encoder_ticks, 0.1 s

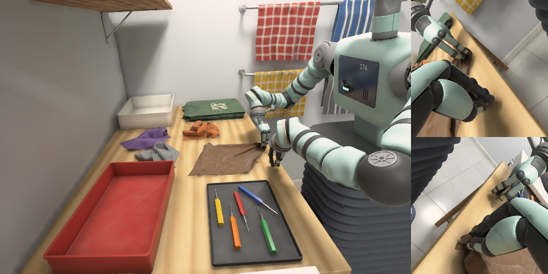R joints 20 41 -21 124 102 -97 -14, 348 -135 804, 0 6 -100, -2 100 6, 0, tips 12 34 105, 18 41 105, 4 40 105. L joints 61 49 -72 122 80 -53 8, 349 18 805, 0 -5 -100, -3 100 -5, 0, tips 11 -40 101, 21 -39 105, 2 -42 106. Torso joints 211. Base. Camera 619 715 1258, -4 -90 -43, -100 6 -5
2276,2517,1804,3457,3212,948,1890,0,12,34,105,18,41,105,4,40,105,2741,2608,1226,3433,2956,1443,2140,0,11,-40,101,21,-39,105,2,-42,106,211,0,0,2048

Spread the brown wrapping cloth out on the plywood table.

2274,2518,1805,3456,3213,949,1888,0,16,62,90,15,23,96,5,30,100,2736,2609,1234,3427,2962,1462,2118,0,9,-37,101,21,-42,105,2,-44,106,211,0,0,2048
